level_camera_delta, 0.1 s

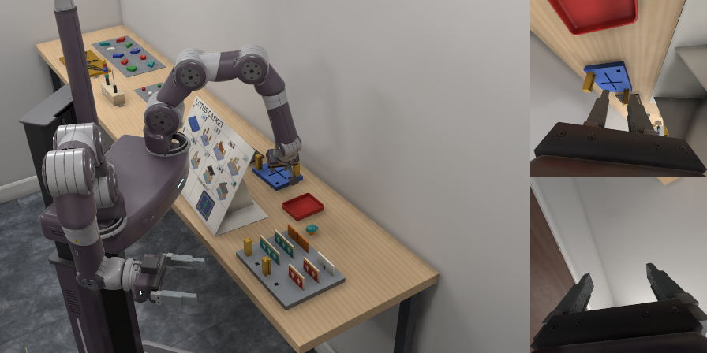R -173 962 1018, 99 7 -8, 9 -5 99, 94. L 19 1138 1733, -12 76 64, -98 -1 -18, 34. Base. Camera 1238, -1 56 83, 100 2 0

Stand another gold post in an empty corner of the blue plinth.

R500500500500500500500 L516501450500518499500 B500500500
